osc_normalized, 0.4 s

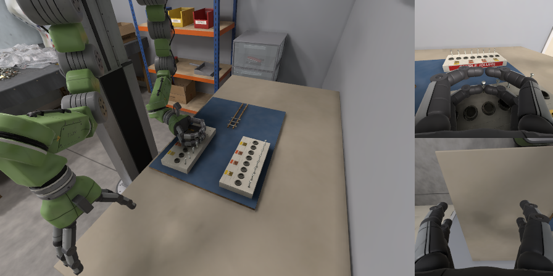R 403 -502 91, 18 0 -98, 0 100 0, 126, tips 18 -74 147, 18 74 147, -18 74 147, -18 -74 147. L 445 -105 64, 96 -24 -10, -24 -97 0, 2, tips 18 9 130, 18 -9 130, -18 -9 130, -18 8 130. Base. Camera 708 -557 516, -35 67 -66, 90 44 -3

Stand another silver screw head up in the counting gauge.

[0.000, 0.000, 0.000, 0.000, 0.000, 0.000, -1.00, 0.000, 0.000, 0.000, 0.000, 0.000, 0.000, 0.000, 0.000, 0.000, 0.000, 0.000, 0.000, -0.042, 0.013, 0.045, 0.000, 0.000, 0.000, 0.87, 0.000, 0.002, 0.006, 0.000, 0.000, 0.000, 0.000, 0.000, 0.000, 0.000, 0.000, 0.000, 0.000, 0.000, 0.000]
